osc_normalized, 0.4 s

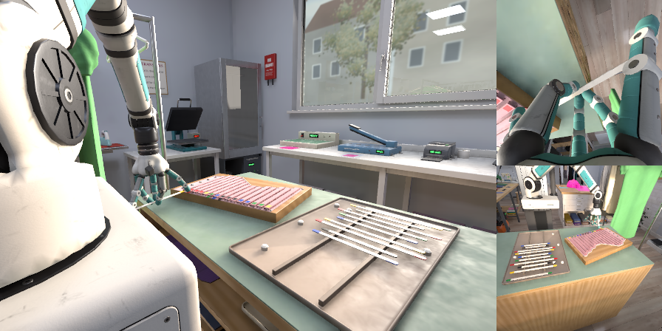R 342 525 38, 3 1 -100, -28 96 0, 10, tips 0 -13 148, 107 -34 135, 8 10 147, -8 10 147, -105 -34 135. Base. Camera 100 -234 299, 62 75 -21, 77 -64 -2

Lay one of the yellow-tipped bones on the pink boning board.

[0.148, 0.042, 0.014, 0.008, -0.011, 0.014, 1.00, 0.000, 0.000, 0.000, 0.000, 0.000, 0.000, 0.000, 0.000, 0.000, 0.000, 0.000, 0.000, 0.000, 0.000, 0.000, 0.000, 0.000, 0.000]
